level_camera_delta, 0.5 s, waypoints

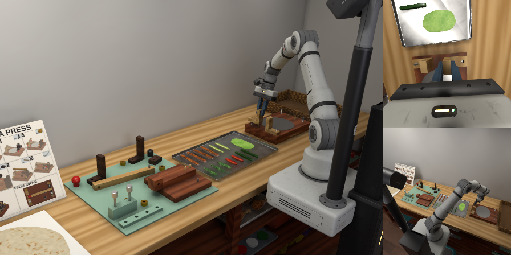R 372 763 1987, -20 96 -19, -69 0 73, 18. Base. Camera 890, 2 40 92, 100 -4 0

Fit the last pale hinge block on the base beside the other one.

R500516500500500500482 B500500500
